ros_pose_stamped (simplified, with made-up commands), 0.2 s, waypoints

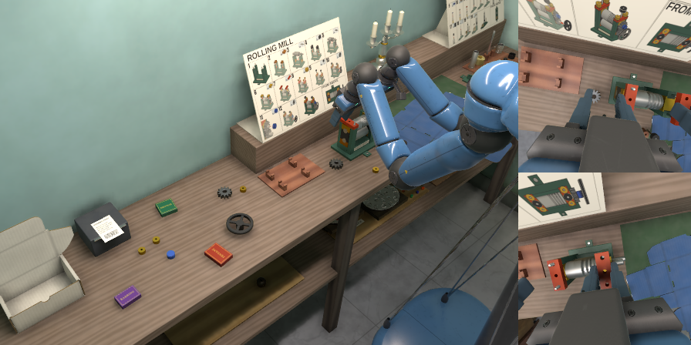R 609 -74 168, 30 0 -95, 1 -100 0, 23. L 610 89 178, 36 -2 -93, -1 -100 2, 42. Base. Camera -320 1221 1224, 57 -48 -67, -64 -77 1
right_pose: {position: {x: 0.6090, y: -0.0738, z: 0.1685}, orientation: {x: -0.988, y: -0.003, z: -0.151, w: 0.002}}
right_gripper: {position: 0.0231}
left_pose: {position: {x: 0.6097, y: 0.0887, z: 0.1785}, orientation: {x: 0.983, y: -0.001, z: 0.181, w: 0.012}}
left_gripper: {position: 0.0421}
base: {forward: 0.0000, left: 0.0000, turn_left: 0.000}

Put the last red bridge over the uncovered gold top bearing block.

right_pose: {position: {x: 0.6089, y: -0.0742, z: 0.1591}, orientation: {x: -0.988, y: -0.004, z: -0.153, w: 0.002}}
right_gripper: {position: 0.0003}
left_pose: {position: {x: 0.6096, y: 0.0890, z: 0.1782}, orientation: {x: 0.985, y: -0.001, z: 0.175, w: 0.011}}
base: {forward: 0.0001, left: 0.0004, turn_left: 0.000}
